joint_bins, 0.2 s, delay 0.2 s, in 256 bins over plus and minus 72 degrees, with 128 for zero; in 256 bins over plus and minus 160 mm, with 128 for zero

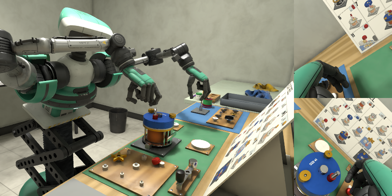R joints 145 47 -100 116 84 -74 62, 554 -87 146, -1 0 -100, 98 18 -1, 28, tips 16 17 108, 16 76 108, 6 43 74, -10 40 66, -21 39 59. L joints 139 58 -101 103 77 -74 53, 637 235 132, 0 0 -100, -100 -9 0, 29, tips 15 -24 124, 24 -69 125, 6 -69 125, -10 -40 66, -22 -40 59. Torso joints 69. Base. Camera 923 -683 356, -49 83 -25, 85 52 5

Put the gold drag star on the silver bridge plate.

129 137 125 130 127 127 125 51 128 130 128 129 126 128 128 128 128 128 128 128 128 128 128 128 128 128 128 128 128 128 78 128 128 128 128 128 128 128 128 128 128 128 128 128 128 128 128 128 128 128
